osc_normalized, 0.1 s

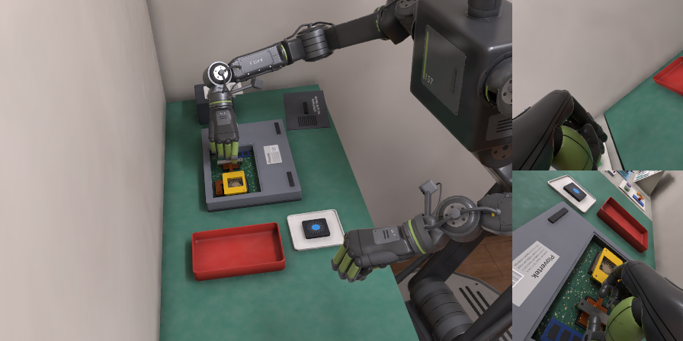R 524 -272 834, 0 2 -100, 15 99 2, 13, tips 17 27 107, 17 67 108, 7 43 75, -10 40 66, -22 39 59. L 447 340 977, 40 -12 -91, -88 25 -42, 0, tips 22 -44 81, 17 -48 125, 6 -44 74, -10 -40 66, -22 -39 60. Base. Camera 727 1036 1769, -16 -79 -60, -96 25 -8

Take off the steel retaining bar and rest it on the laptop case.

[0.005, 0.004, -0.028, 0.006, 0.002, 0.000, 0.73, 0.000, 0.000, 0.000, 0.000, 0.000, 0.000, 0.000, 0.000, 0.000, 0.000, 0.000, 0.000, 0.000, 0.000, 0.000, 0.000, 0.000, 0.000, 0.000, 0.000, 0.000, 1.00, 0.000, 0.000, 0.000, 0.000, 0.000, 0.000, 0.000, 0.000, 0.000, 0.000, 0.000, 0.000, 0.000, 0.000, 0.000, 0.000, 0.000, 0.000]
